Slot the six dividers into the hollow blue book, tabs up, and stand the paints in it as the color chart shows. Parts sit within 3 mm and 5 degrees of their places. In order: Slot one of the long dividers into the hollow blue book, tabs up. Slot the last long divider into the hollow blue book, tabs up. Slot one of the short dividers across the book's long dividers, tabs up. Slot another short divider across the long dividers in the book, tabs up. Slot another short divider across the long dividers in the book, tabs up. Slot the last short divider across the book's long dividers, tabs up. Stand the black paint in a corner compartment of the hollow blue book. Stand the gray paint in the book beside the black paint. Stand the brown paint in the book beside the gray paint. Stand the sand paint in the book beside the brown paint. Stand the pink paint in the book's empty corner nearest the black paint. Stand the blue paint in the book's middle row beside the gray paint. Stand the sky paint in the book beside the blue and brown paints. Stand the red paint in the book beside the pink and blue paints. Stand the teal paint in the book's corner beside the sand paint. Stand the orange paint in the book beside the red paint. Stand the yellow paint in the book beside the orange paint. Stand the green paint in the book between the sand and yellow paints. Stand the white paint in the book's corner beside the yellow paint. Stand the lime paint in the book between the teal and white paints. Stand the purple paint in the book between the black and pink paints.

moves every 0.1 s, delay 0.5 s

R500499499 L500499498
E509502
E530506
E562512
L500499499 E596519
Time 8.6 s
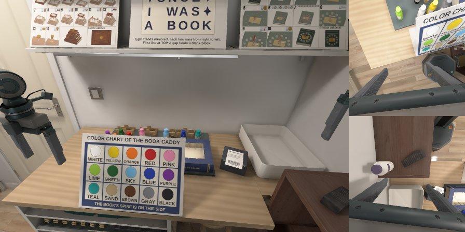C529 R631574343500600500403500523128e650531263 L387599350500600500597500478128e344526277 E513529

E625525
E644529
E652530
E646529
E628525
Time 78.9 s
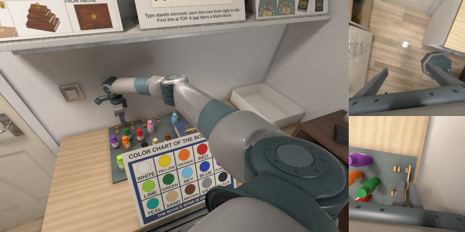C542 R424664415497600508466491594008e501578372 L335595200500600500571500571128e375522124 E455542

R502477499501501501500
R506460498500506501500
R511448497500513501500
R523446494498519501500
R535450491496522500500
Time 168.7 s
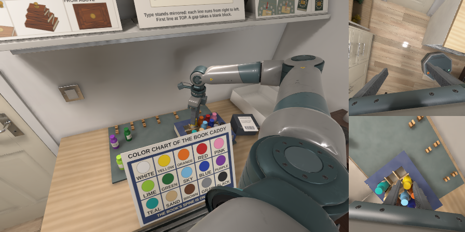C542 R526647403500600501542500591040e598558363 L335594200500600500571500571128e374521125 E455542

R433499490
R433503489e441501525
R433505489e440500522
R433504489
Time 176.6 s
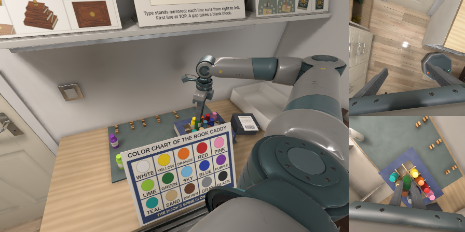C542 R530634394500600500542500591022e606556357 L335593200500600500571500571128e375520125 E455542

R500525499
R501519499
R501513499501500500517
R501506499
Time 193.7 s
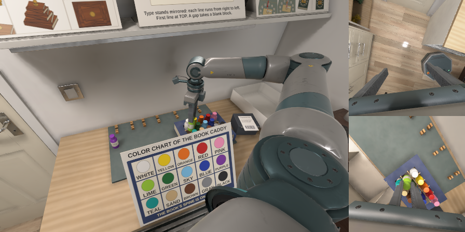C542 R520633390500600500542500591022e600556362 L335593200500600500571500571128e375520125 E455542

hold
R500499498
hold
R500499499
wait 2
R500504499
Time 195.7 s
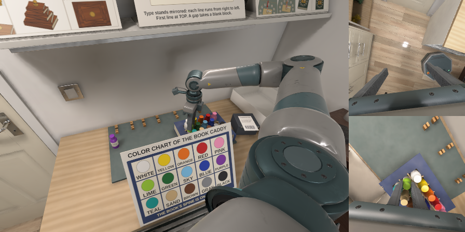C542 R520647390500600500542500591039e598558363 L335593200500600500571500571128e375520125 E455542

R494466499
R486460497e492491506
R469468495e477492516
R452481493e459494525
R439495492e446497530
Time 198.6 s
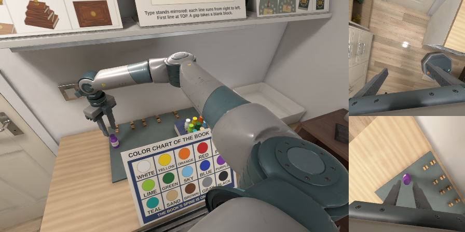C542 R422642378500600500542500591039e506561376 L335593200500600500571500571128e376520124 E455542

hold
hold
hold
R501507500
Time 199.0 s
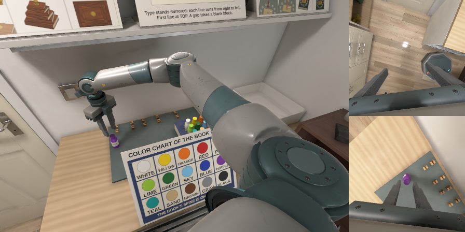C542 R422642378500600500542500591039e507561376 L335593200500600500571500571128e376520125 E455542

R501514500
R502522499
R502525499
R501522500
R501516500
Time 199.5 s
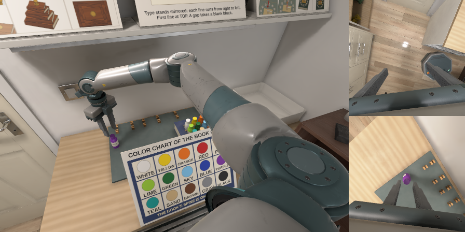C542 R422642378500600500542500591039e507561376 L335593200500600500571500571128e375520124 E455542

R501508500
hold
hold
R502499500500500500460
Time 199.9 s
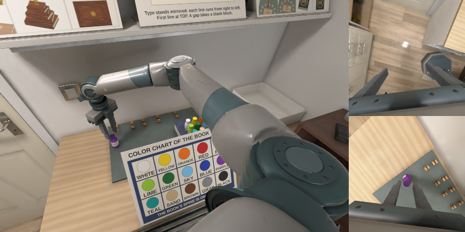C542 R422648378500600500542500591039e506564376 L335593200500600500571500571128e376520124 E455542

hold
hold
hold
R502497500
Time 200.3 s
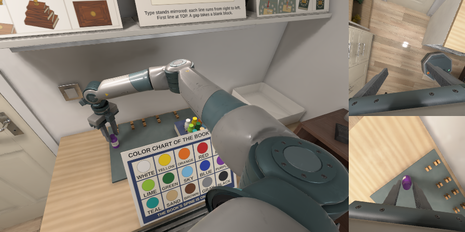C542 R422653378500600500542500591039e506566376 L335593200500600500571500571128e376520124 E455542

R503488500e499490501
R506477500e505484503
R519464501e517478507
R536457502
R552460503
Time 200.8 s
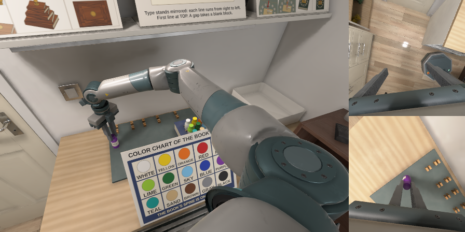C542 R422653378500600500542500591022e506566376 L335593200500600500571500571128e376520124 E455542

R563469505
R569479506
R571483507
R572486507
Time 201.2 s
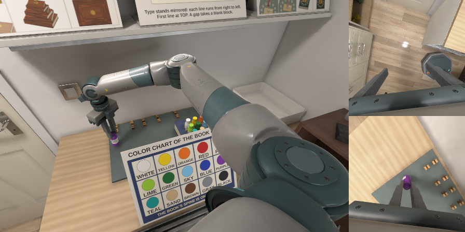C542 R424646378500600500542500591022e508561377 L335592200500600500571500571128e376520124 E455542

R572487508
R572487509
R572486510500500499500
R571486511e566493486
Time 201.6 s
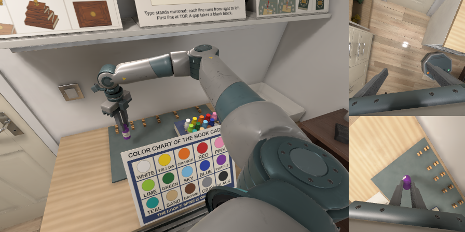C542 R443635379499600500542500591022e528556381 L335593200500600500571500571128e375520124 E455542

R571486511
R571487512
R570487513
R570487514
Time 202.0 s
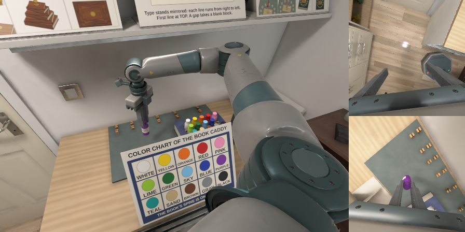C542 R466631382499600500542500591022e552554381 L335593200500600500571500571128e375520124 E455542

R570486514
R569486515
R569486516
R568486518
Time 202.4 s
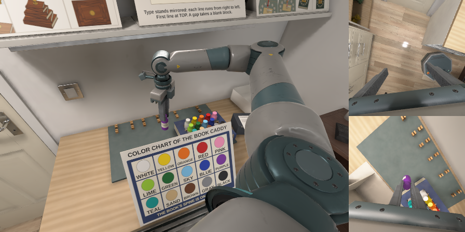C542 R490625386499600500542500591022e575552375 L335592200500600500571500571128e375520125 E455542

R569487518
R568486519
R568488519
R564494519
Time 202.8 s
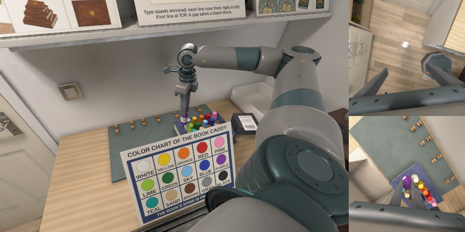C542 R514621391499600500542500591022e595553365 L335592200500600500571500571128e375520125 E455542

R558504517
R540524512
R523541507
R508546502
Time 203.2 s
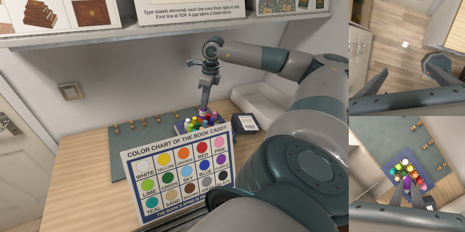C542 R537617398499600500542500591022e610554354 L335592200500600500571500571128e375520125 E455542

R503539500
R500523499
R501510498
hold
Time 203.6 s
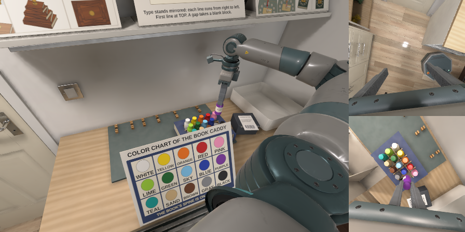C542 R557618404499600500542501591022e618555345 L334592200500600500571500571128e374520125 E455542

hold
R500499499
hold
hold
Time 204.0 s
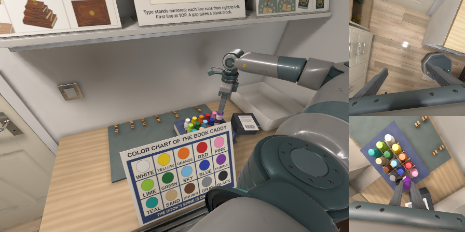C542 R559632405500600500542500591022e619555345 L334592200500600500571500571128e375520125 E455542

R499499499
hold
R499498499
hold
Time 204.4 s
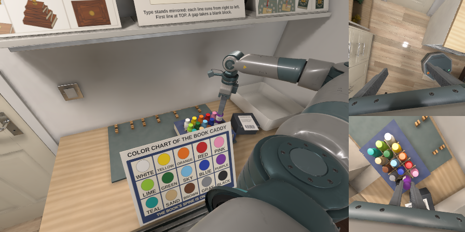C542 R559633404500600500542500591022e619555345 L334592200500600500571500571128e374520125 E455542

hold
R500499499
hold
R500502499e498493502
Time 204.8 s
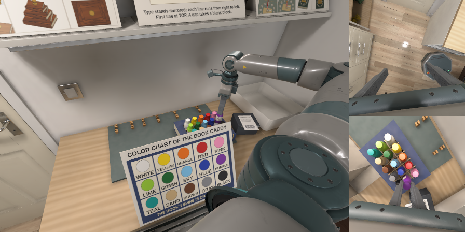C542 R559633404500600500542500591022e619555345 L334592200500600500571500571128e375520125 E455542

R500507499
R500514499
R501523499
R501526499
R500527499
R500522499
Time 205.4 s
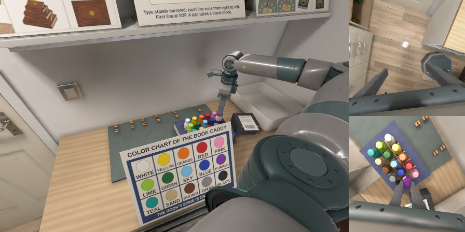C542 R558633404500600500542500591022e618555345 L334592200500600500571500571128e374520125 E455542

R500516499
R501509499500500500517
hold
hold
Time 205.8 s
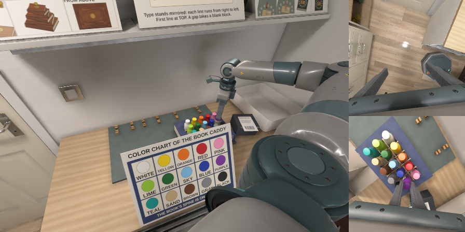C542 R558641405500600500542500591022e617555346 L334594200500600500571500571128e374521125 E455542

hold
R501494499
R500487499
R501473499
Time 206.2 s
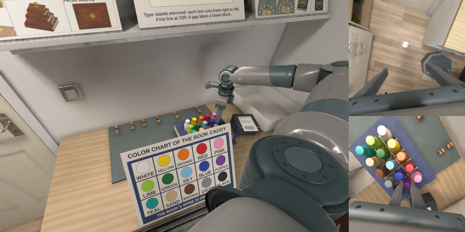C542 R558648404500600500542500591024e616556347 L334594200500600500571500571128e374521125 E455542

R501459497
R503448493500500500540
R504443487500500500540e511499487
R508446479500500500540e514501483
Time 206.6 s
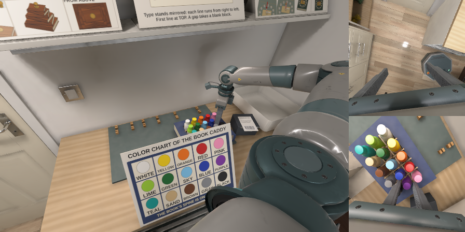C542 R558648404500600500542500591039e616556348 L334594200500600500571500571128e374521125 E455542

R511453470500500500540e518502477
R513466466500500500534e517502476
R511481470e514502480
R507493479
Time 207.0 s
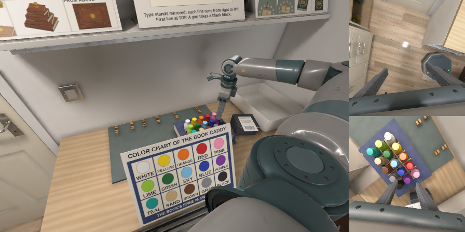C542 R559634403500600500542500591075e618555345 L334594200500600500571500571128e374521125 E455542

R504499489
hold
hold
hold
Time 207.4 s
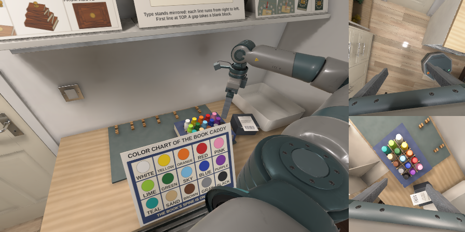C542 R562619394500600501542499591128e624555338 L334593200500600500571500571128e374521125 E455542

hold
hold
hold
R501499499
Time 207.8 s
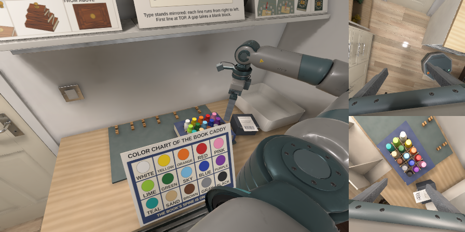C542 R563619391500600501542500591128e627556334 L334594200500600500571500571128e374521125 E455542

hold
hold
R501499498
hold
hold
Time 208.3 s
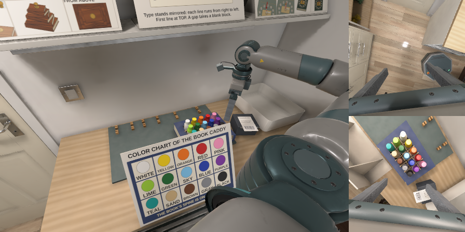C542 R563619391500600500542500591128e627556334 L334594200500600500571500571128e374521125 E455542

hold
hold
hold
hold
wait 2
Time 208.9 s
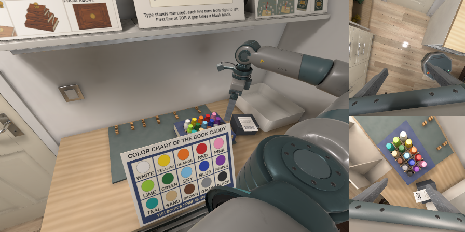C542 R563619390500600500542500591128e627556334 L334594200500600500571500571128e374521125 E455542

hold
hold
hold
hold
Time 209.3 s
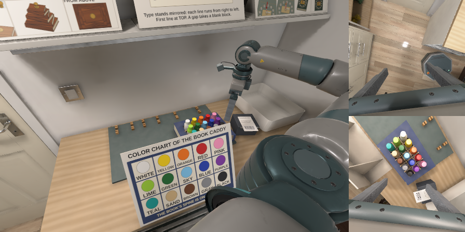C542 R564619390500600500542500591128e627556334 L334594200500600500571500571128e374521125 E455542

hold
hold
hold
hold
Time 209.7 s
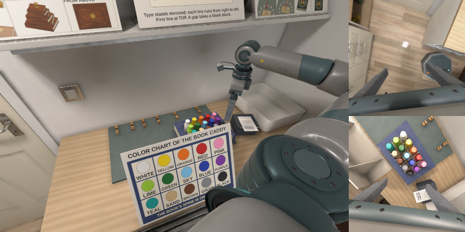C542 R563619390500600500542500591128e627556334 L334594200500600500571500571128e374521125 E455542

done
